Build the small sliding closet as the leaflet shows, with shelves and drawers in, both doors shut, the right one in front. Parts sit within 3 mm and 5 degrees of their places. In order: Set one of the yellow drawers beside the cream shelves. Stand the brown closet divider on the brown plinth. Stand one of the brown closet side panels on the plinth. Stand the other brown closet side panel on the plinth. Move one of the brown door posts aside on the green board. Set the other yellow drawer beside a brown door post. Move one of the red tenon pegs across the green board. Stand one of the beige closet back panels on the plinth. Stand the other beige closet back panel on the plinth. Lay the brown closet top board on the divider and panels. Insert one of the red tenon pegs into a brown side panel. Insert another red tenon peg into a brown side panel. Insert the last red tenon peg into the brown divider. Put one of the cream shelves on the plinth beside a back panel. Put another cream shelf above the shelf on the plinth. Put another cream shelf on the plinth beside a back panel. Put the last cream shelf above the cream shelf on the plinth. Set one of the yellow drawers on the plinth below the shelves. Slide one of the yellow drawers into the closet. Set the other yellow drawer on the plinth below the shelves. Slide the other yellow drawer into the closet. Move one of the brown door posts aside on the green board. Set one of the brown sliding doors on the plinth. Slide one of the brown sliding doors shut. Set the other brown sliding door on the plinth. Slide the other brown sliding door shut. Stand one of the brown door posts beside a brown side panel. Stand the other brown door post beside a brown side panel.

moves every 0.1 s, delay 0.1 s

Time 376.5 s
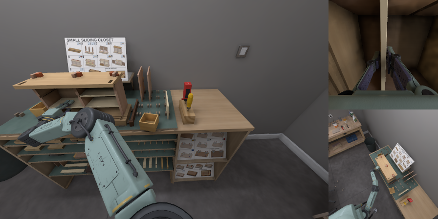C537 R353599389495499600500400499027e440568315

hold
hold
R500500493
R501500485
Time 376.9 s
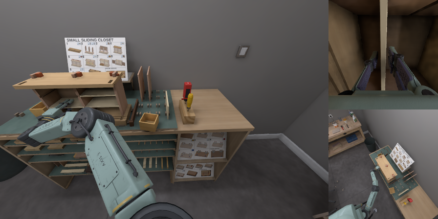C537 R353599387495500600500400500027e440568315

R502500474
R506500467499500501506
R516501466496501504500
R528501471493502507500
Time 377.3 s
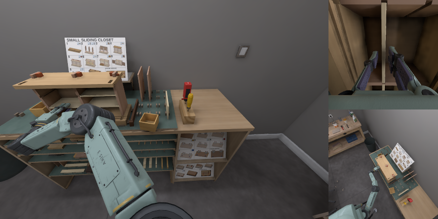C537 R356599375495502600502400502032e443563316

R540502479490502511500
R549503484487503513500
R553503487486503514500
R554502487486503514500
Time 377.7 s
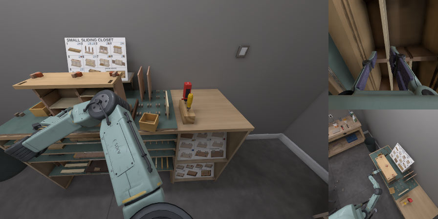C537 R375600367495518598520404519033e460555324

R553503488486503514500
R554502488486504514500
R554502488486504514500
R555501489486504513500
